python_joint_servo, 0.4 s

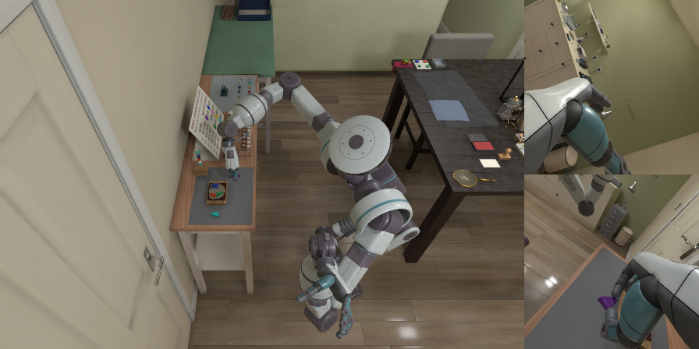R joints -14 107 48 112 130 -58 -56, 624 -324 70, 1 3 -100, 19 98 3, 12, tips 25 35 133, 26 79 135, 9 56 78. L joints 76 24 9 142 -53 -99 103, 522 553 419, 77 62 17, 61 -79 11, 119, tips 21 13 152, 30 -130 154, 6 -130 154. Torso joints 290. Base. Camera 768 845 1434, -16 -63 -76, -97 25 -1
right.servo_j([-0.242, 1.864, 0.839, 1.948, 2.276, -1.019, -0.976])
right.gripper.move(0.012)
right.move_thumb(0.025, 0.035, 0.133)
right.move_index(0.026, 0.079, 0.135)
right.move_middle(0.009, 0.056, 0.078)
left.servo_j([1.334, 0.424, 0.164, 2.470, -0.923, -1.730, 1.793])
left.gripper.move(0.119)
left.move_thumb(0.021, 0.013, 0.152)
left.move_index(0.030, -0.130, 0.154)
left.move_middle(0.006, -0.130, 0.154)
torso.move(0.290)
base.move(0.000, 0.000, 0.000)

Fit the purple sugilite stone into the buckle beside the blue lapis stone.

right.servo_j([-0.351, 2.008, 0.912, 1.793, 2.456, -1.248, -1.408])
right.gripper.move(0.000)
right.move_thumb(0.024, 0.044, 0.130)
right.move_index(0.027, 0.071, 0.132)
left.servo_j([1.334, 0.424, 0.165, 2.471, -0.922, -1.730, 1.793])
